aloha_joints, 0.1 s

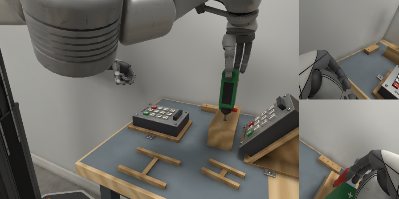R joints 39 48 -32 103 67 -70 -7, 673 -235 1102, 0 0 -100, 63 77 0, 61, tips 12 12 134, 25 89 135, 7 90 135, -12 90 131. L joints -10 34 -53 130 -22 -54 108, 399 76 980, 22 -69 -69, -92 -38 9, 3, tips 17 -36 122, 18 -65 124, 7 -47 81, -11 -44 71. Torso joints 919. Base. Camera 365 -743 1230, 15 92 -36, 99 -15 1
[-0.167, 0.601, -0.933, 2.269, -0.385, -0.937, 1.891, 0.03, 0.017, -0.036, 0.122, 0.018, -0.065, 0.124, 0.007, -0.047, 0.081, -0.011, -0.044, 0.071, 0.681, 0.840, -0.551, 1.798, 1.172, -1.214, -0.120, 0.59, 0.012, 0.012, 0.134, 0.025, 0.089, 0.135, 0.007, 0.090, 0.135, -0.012, 0.090, 0.131, 0.919, 0.000, 0.000, 0.000]

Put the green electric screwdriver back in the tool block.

[-0.168, 0.601, -0.932, 2.270, -0.386, -0.937, 1.891, 0.03, 0.017, -0.036, 0.122, 0.019, -0.065, 0.123, 0.007, -0.047, 0.081, -0.010, -0.044, 0.072, 0.717, 0.861, -0.533, 1.868, 1.193, -1.273, -0.047, 0.59, 0.012, 0.012, 0.133, 0.025, 0.089, 0.135, 0.007, 0.090, 0.135, -0.012, 0.090, 0.131, 0.919, 0.000, 0.000, 0.000]
